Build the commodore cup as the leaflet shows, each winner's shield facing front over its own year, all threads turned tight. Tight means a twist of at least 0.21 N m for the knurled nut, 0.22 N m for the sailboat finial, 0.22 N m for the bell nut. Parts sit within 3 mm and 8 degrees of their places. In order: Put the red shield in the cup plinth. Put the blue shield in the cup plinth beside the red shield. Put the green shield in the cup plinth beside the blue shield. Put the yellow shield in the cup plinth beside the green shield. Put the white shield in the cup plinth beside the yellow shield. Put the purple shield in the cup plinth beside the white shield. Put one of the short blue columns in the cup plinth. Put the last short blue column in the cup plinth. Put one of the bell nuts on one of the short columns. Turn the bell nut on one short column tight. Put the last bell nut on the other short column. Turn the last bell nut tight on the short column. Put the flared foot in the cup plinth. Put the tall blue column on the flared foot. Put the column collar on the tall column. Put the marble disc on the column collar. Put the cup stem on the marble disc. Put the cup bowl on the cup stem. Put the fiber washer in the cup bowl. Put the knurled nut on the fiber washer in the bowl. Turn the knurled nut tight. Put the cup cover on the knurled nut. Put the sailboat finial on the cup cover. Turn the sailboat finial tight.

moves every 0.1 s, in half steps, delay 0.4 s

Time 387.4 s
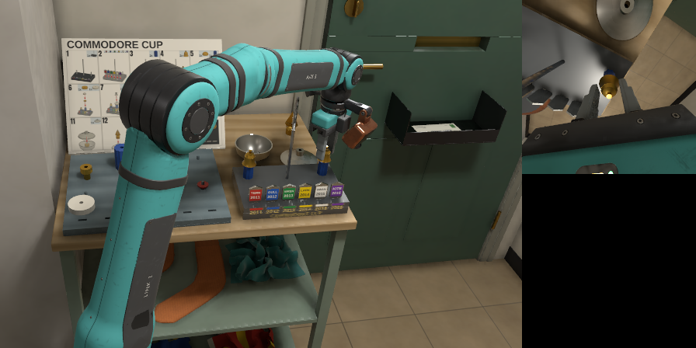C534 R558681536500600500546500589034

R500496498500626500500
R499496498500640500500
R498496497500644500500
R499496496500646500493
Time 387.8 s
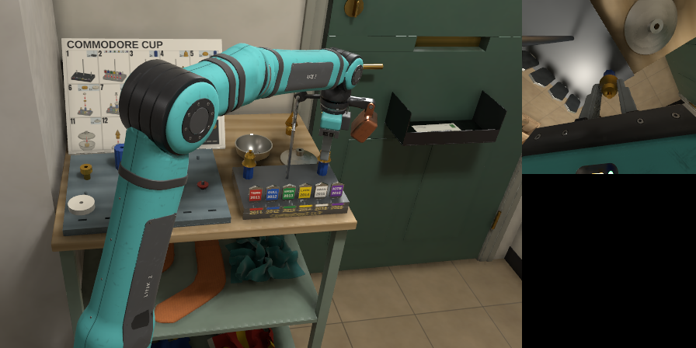C534 R558681536500600500527500596026

R498496496500646500504
R498496495500638500500
R497496495498600500500
R496496496498548500510
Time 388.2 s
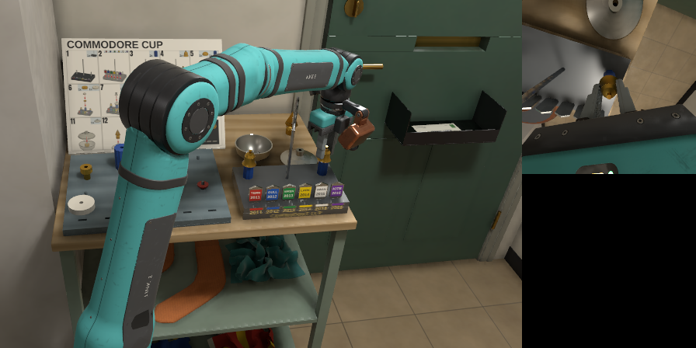C534 R558681536500600501587500550025

R495496495498474500509
R498498498500416500500
R500498498500376500500
R500498498500360500500
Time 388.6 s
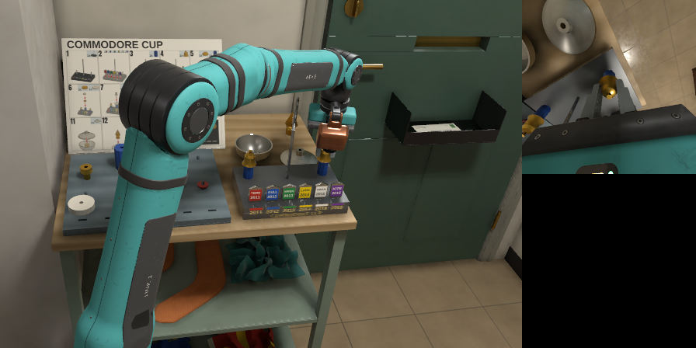C534 R559681536500600501598500482034

R498496498500356500500
R498496499500356500500
R498496499500356500500
R499498499501364499500
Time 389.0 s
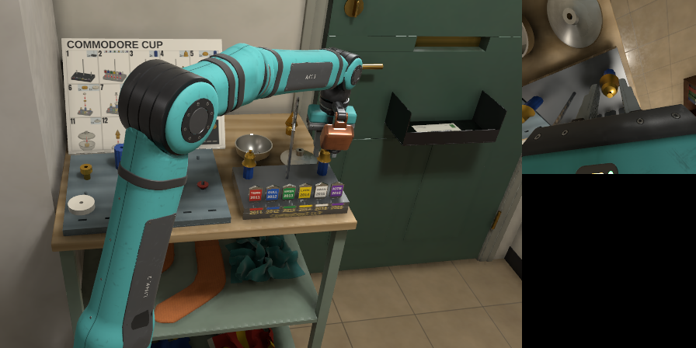C534 R558681536500600500597500526034

R497498499502402499500
R497498497502446499500
R498496499
hold
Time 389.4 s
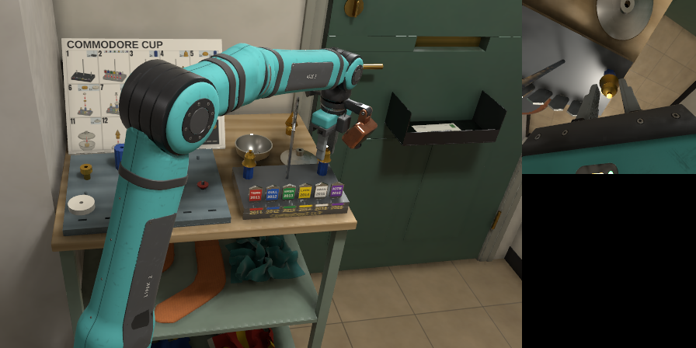C534 R558681536500600500546500589034

hold
hold
R498498498500546500493
R498498498500592500500
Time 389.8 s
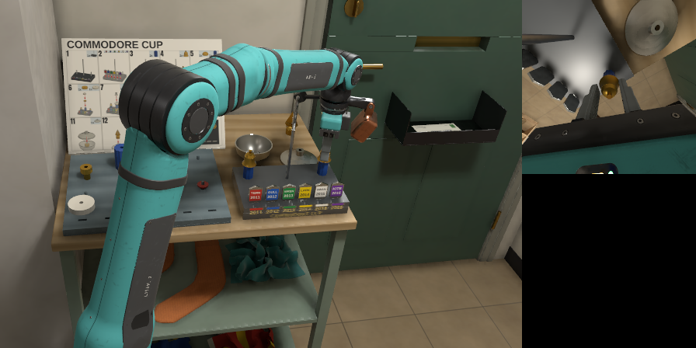C534 R558681536500600500514500599034

R498498498500630500493
R499496498500642500500
R498496497500644500500
R497496497499644501500
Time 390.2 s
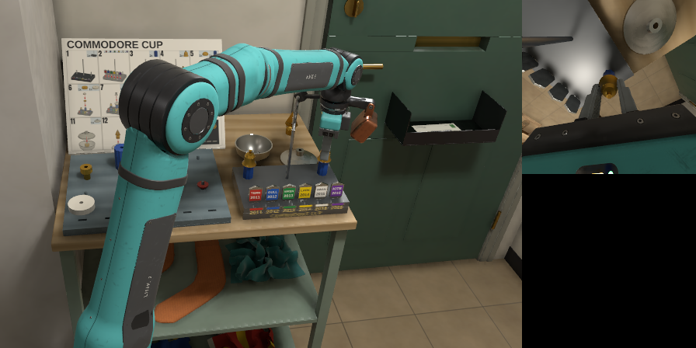C534 R558682536500600501534500594027

R498496496499644502493
R497496497499636502504
R496496497500598502500
R496496496500546502510
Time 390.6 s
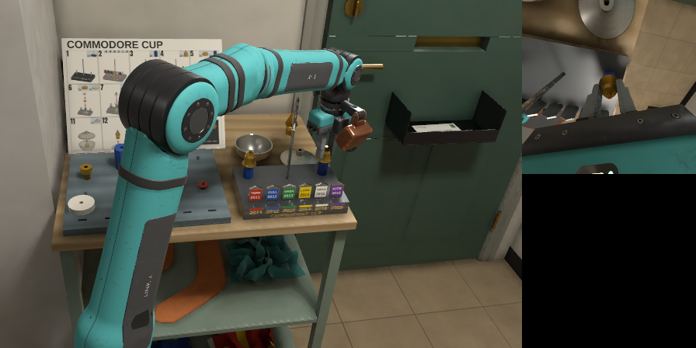C534 R558682536500600501592499540025

R495496497500474500509
R498498498500414500500
R498498498500376500500
R498498498500360500500
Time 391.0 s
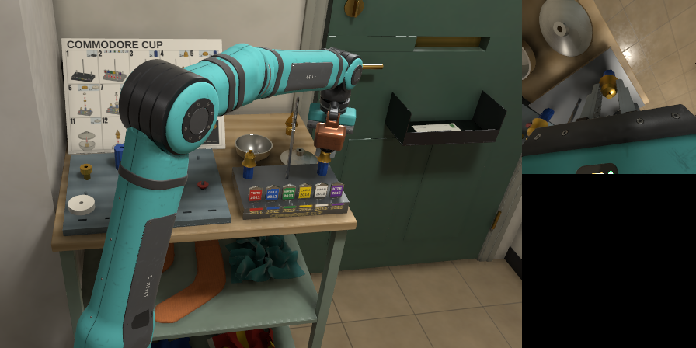C534 R558681536500600500598500480035

R498496498500356500500
R498496499501356498500
R498496499501356498500
R499498499501364499500
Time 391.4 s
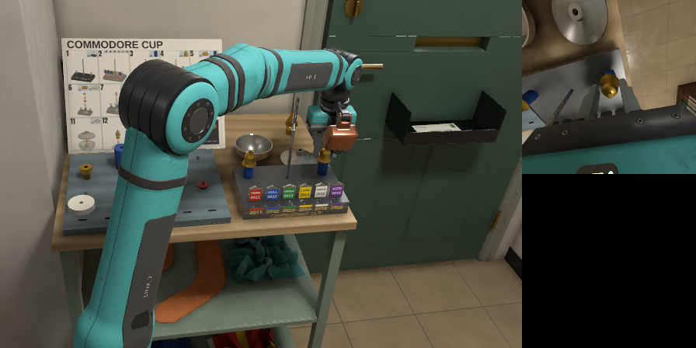C534 R558682536500600500593500536034

R499498498500402500500
R499498498500454500493
R498496499500526500500
R498496498500586500493
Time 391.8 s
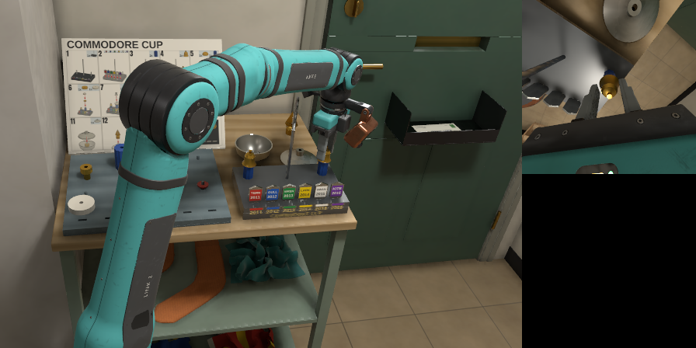C534 R558681536500600500537500593034

R498496498500624500500
R497496497500640500500
R498496497500644500500
R497496497500646500493
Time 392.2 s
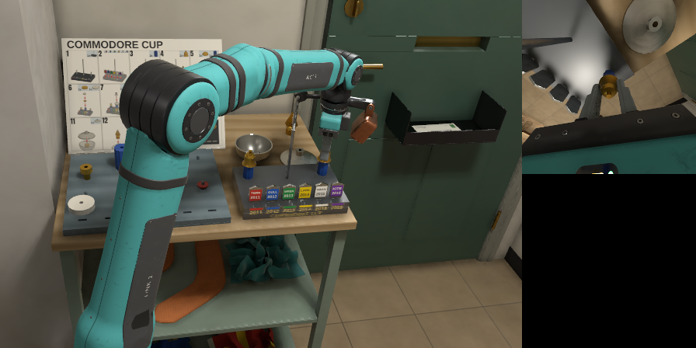C534 R558682536500600500534500594026

R497496498500646500504
R497496497500638500500
R496496497500598500500
R496496496500546500510
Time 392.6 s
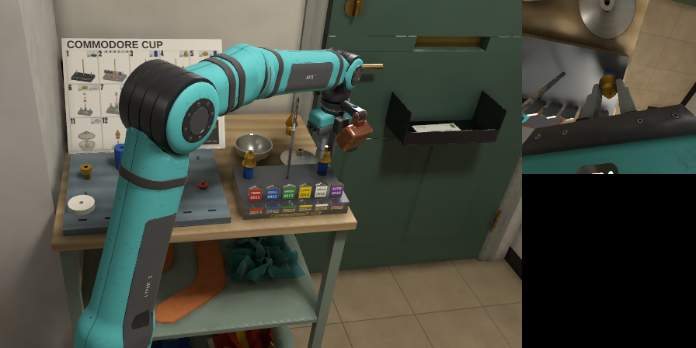C534 R558682536500600501592500540026

R495496497498472500508
R498496498498414500500
R500498500500374500500
R500498498500360500500
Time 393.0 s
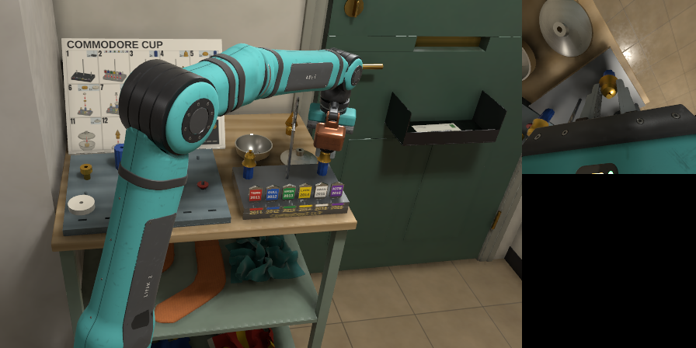C534 R558682536500600501598500479036

R498498498500356500500
R499496497500356500500
R498496499501356498500
R499496499501364499500
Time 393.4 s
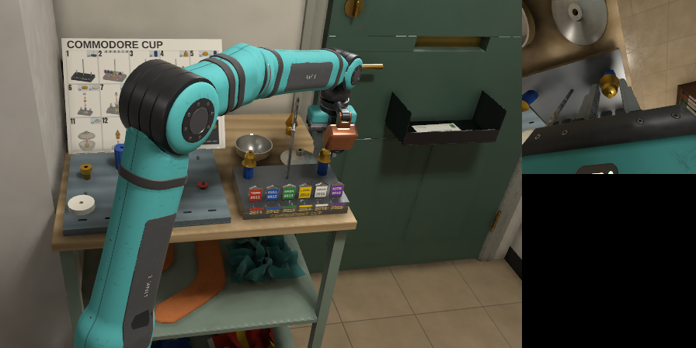C534 R558682536500600500593500536034

R496498498502402499500
R497498499500454500493
R498498499500526500500
R498496498500586500493
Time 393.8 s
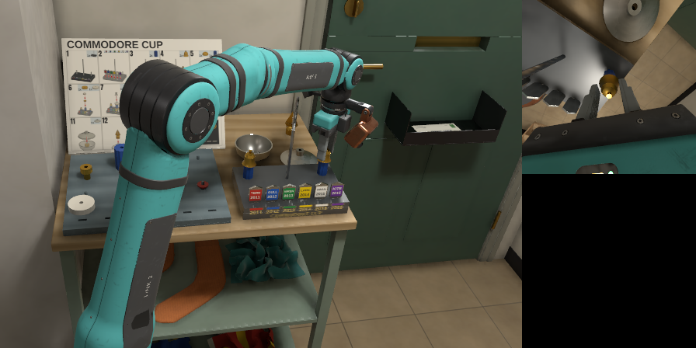C534 R558682536500600500537500593034

R498496498500626500500
R499496496500640500493
R498496497500644500504
R497496497500644500500
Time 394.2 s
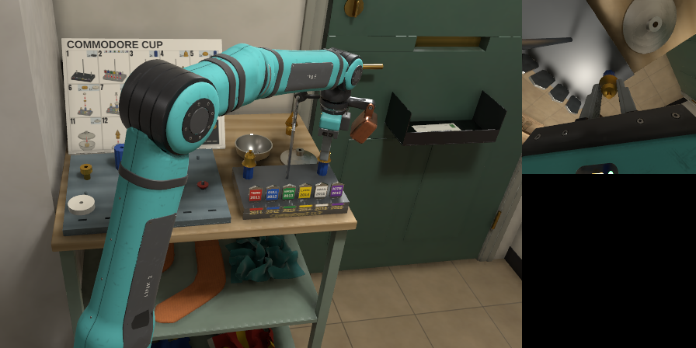C534 R558682536500600500534500594026

R498496496500644500500
R497496497500638500500
R496496497500598500500
R496496496498546500510
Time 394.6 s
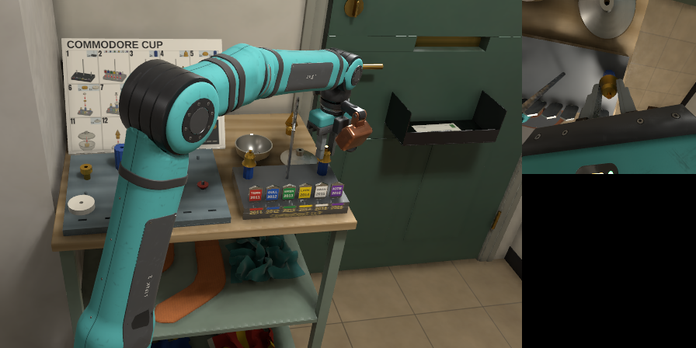C534 R558682536500600501592500540026

R495496497498472500508
R498496498500414500500
R500498498500376500500
R500498498500360500500
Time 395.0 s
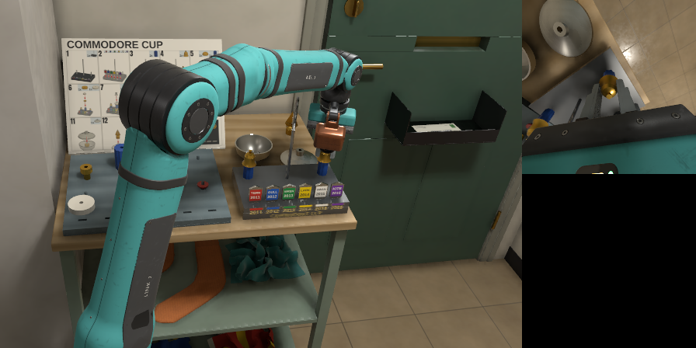C534 R558682536500600501598500479036

R498498498500356500500
R498498499500356500500
R498496499500356500500
R499496499501364499500
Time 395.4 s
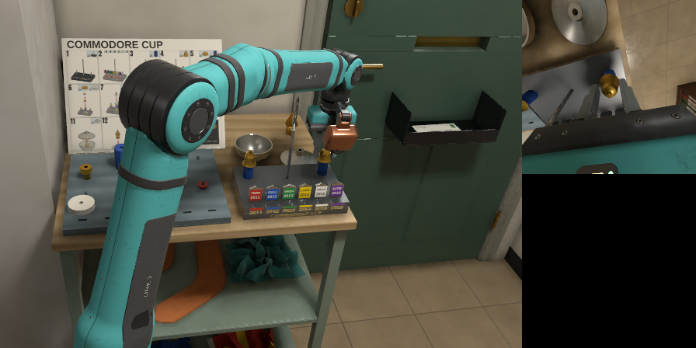C534 R558682536500600500593500536034

R499496498502402499500
R497498497502446499500
hold
hold
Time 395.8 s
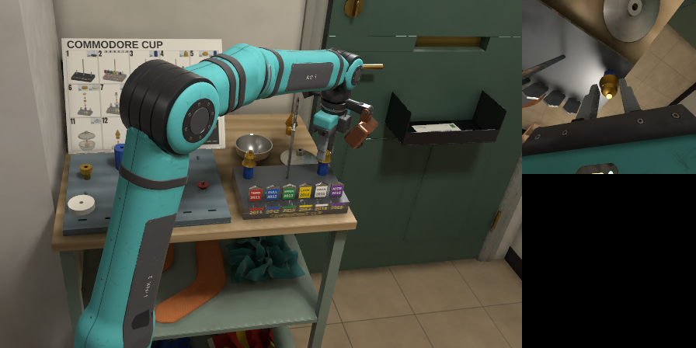C534 R558682536500600500537500593034

hold
hold
R500496498500546500493
R500496498500592500500
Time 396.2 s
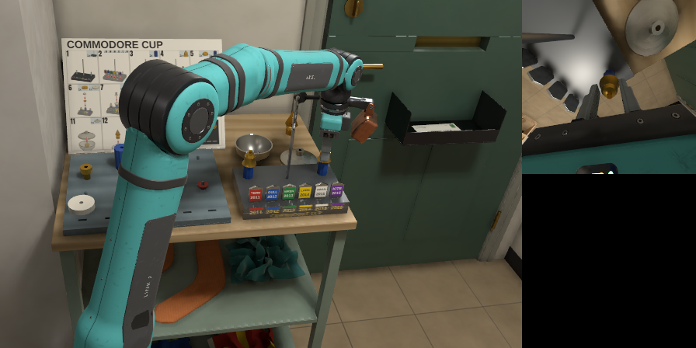C534 R558682536500600500514500599034

R500496498500630500493
R499496498500642500500
R498496497498646501493
R497496497499646501504
R498496496499646502500
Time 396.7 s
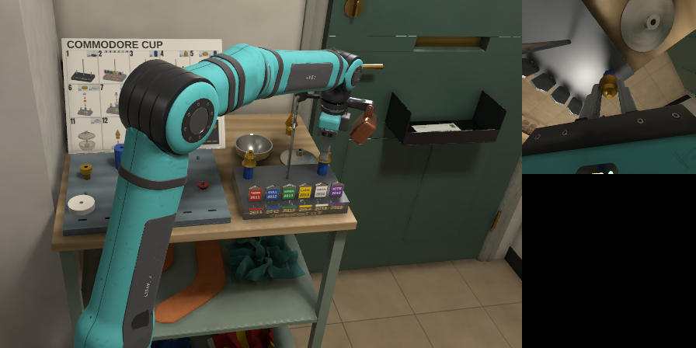C534 R558682536500600501542499591026

R497496497499638502500
R497496495500598502500
R496496496498546502510
R495496497498474500508
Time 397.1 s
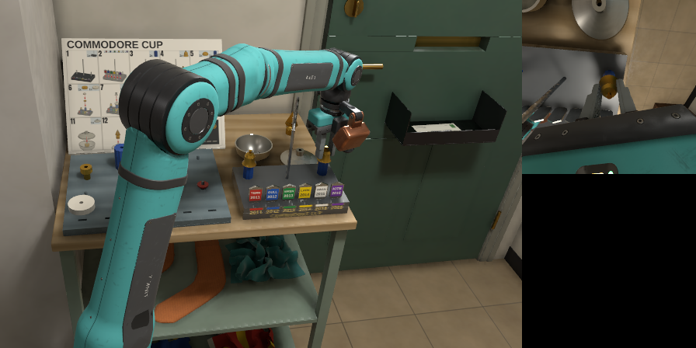C534 R558682536500600501595500530026

R498498498500416500500
R498498500500376500500
R498498498500360500500
R498496498500356500500
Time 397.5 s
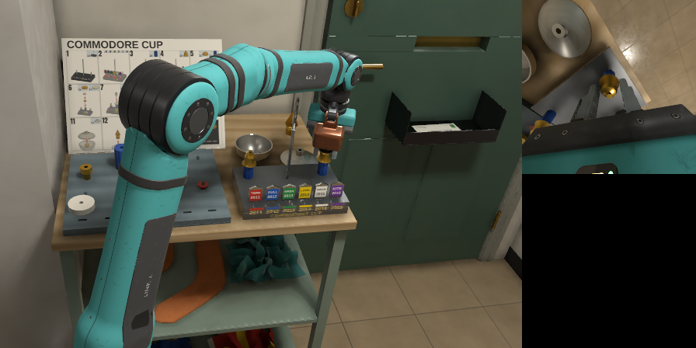C534 R558682536500600500598500480036

R499496497500356500500
R498496499501356498500
R499498499501364499500
R497498499502402499500
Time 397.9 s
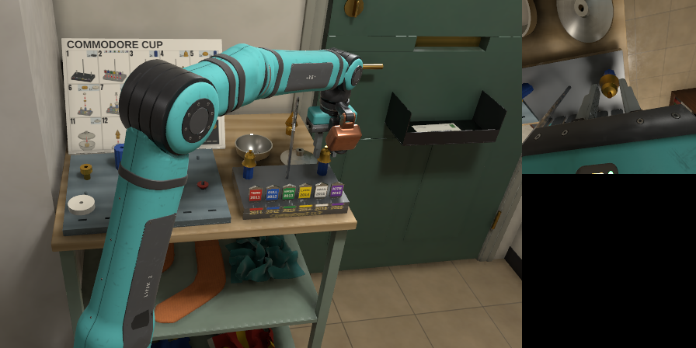C534 R558682536500600500593500536034

R499498498500454500493
R498496499500526500500
R498496498500586500493
R498496498500624500500
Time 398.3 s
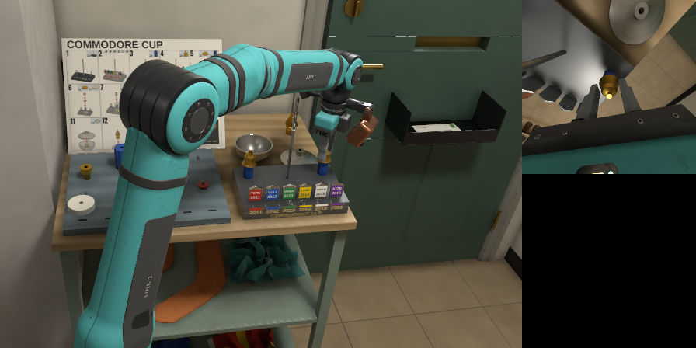C534 R558682536500600500529500596034

R497496497500640500500
R498496497500644500493
R497496497500646500504
R497496498500644500500
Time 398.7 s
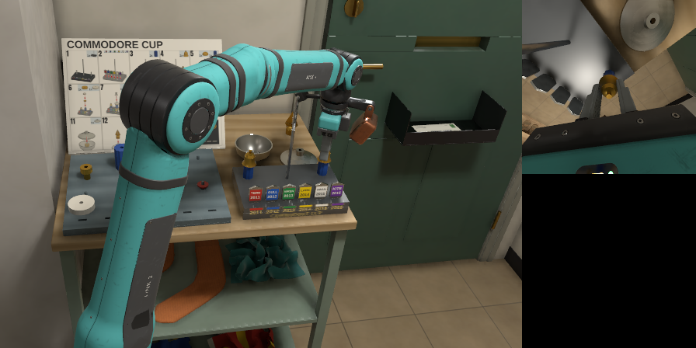C534 R558682536500600500543500590026

R497496497500636500500
R496496497500598500500
R496496496500546500510
R495496497500474500508
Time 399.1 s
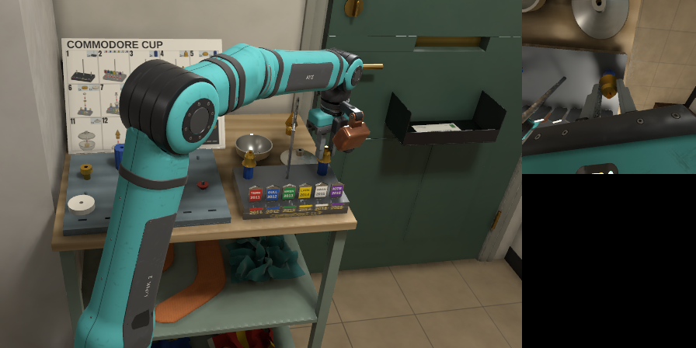C534 R559682536500600500595500530026

R498498498500414500500
R500498500500376500500
R500498498500360500500
R498496498500356500500
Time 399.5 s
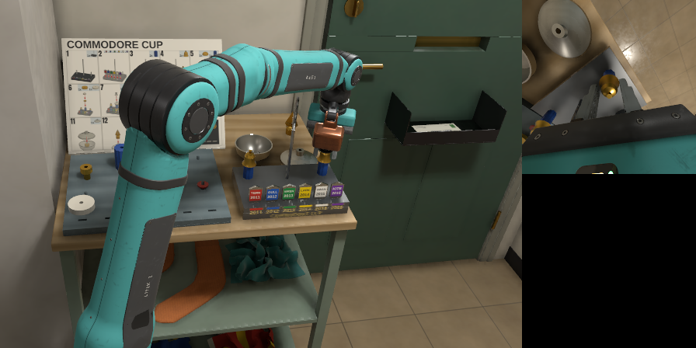C534 R558682536500600500598500480036

R499496497501356498500
R498496499501356498500
R499498499501364499500
R497498499500402500500
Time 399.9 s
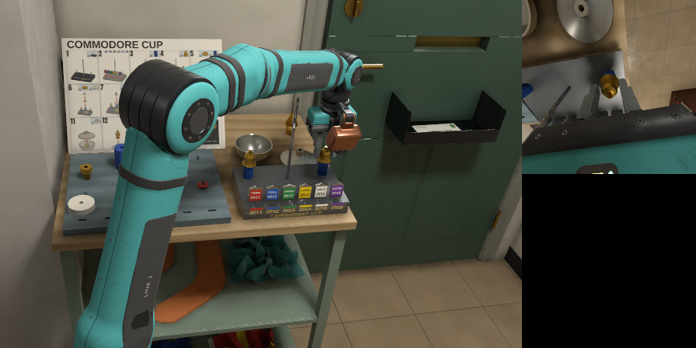C534 R558682536500600500593500536034

R497498499500454500493
R498496499500526500500
R498496498500586500493
R498496498500624500500
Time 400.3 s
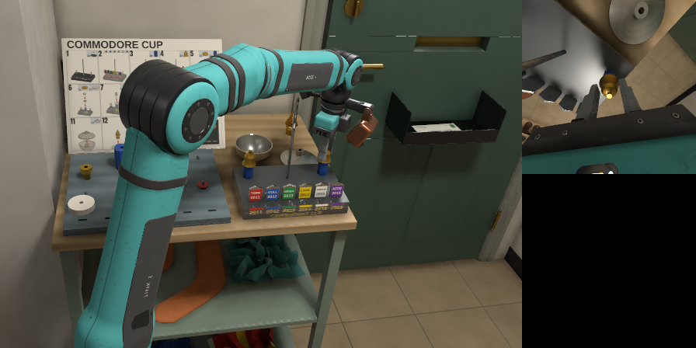C534 R558682536500600500529500596034

R499496496500640500500
R498496497500644500493
R497496497500646500504
R498496496500644500500
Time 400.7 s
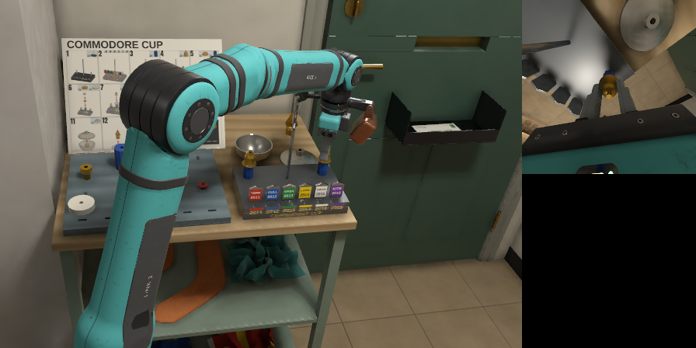C534 R558682536500600500543500590026

R497496497500636500500
R496496497500598500500
R496496496498546500510
R495496497498474500508
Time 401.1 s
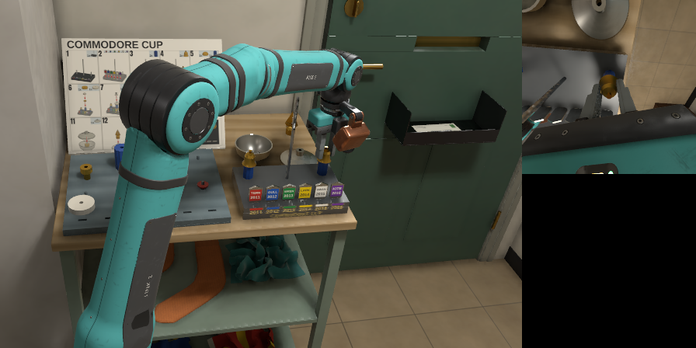C534 R558682536500600501595500530026

R498498498500414500500
R500498498500376500500
R500498498500360500500
R498496498500356500500
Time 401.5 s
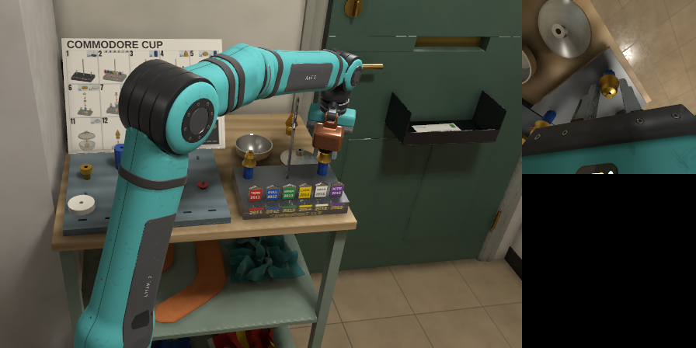C534 R558682536500600500598500480036

R498496499500356500500
R498496499501356498500
R499498499501364499500
R498498497502402499500
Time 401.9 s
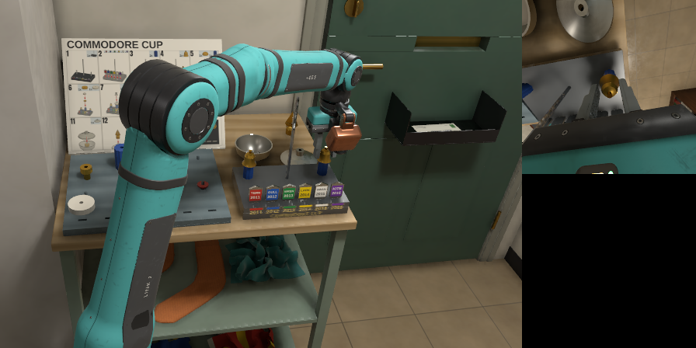C534 R558682536500600500589500545034

R497498499500446500500
R498496499
hold
hold
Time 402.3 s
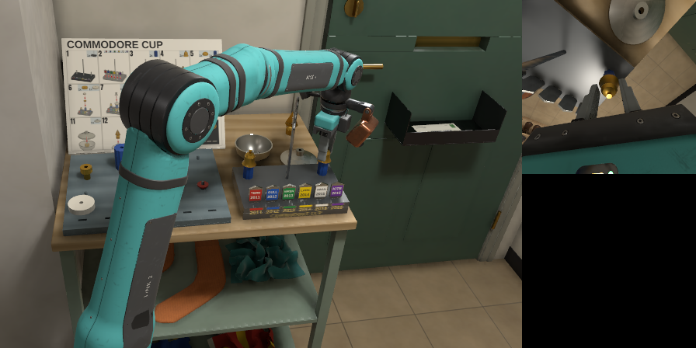C534 R558682536500600500529500596034

hold
R498498498500546500493
R498498498500592500500
R498498498500630500493
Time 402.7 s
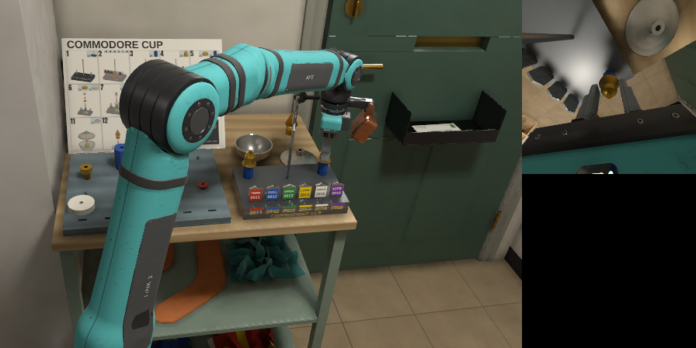C534 R558682536500600500515500599034

R499496498500640500500
R498496497500644500500
R497496497500644500500
R498496496500644500493
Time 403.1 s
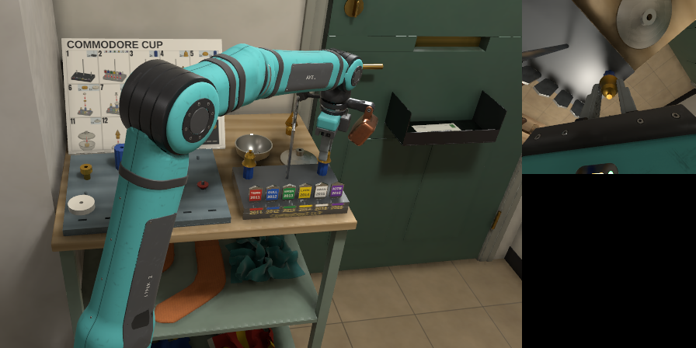C534 R558682536500600500552500586025

R497496497500638500504
R497496495500598500500
R496496496500546500510
R495496497498474500509
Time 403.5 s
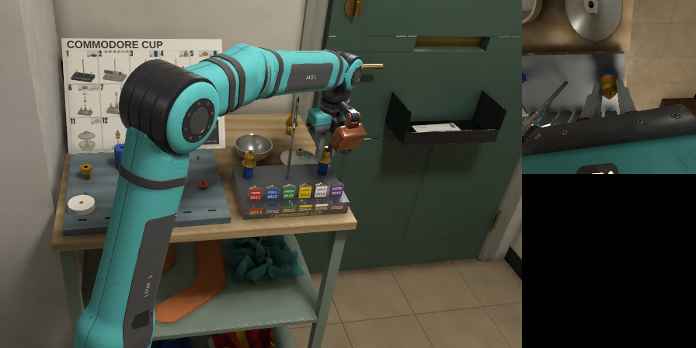C534 R559682536500600501598500520025

R498496498498414500500
R500498500500376500500
R500498498500360500500
R498498498500356500500
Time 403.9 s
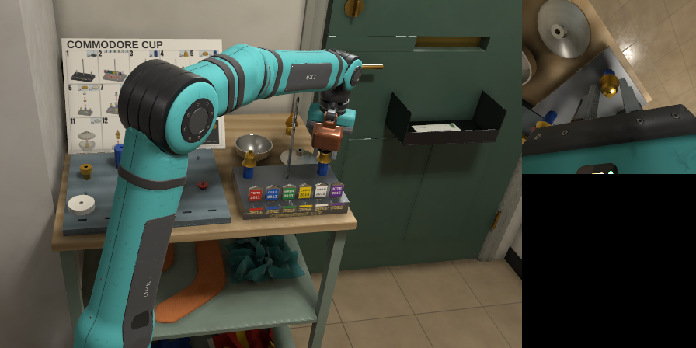C534 R558682536500600501599500483034

R496496499500356500500
R498496499500356500500
R499496499501364499500
R499498498502402499500
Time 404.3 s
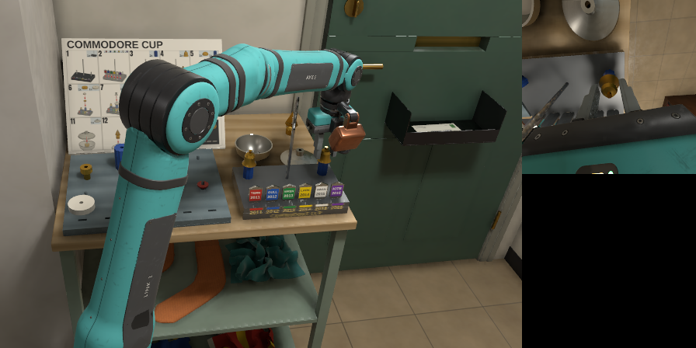C534 R558682536500600500584500554034

R497498497502454499493
R498498499500526500500
R498496498500586500493
R500496498500624500493
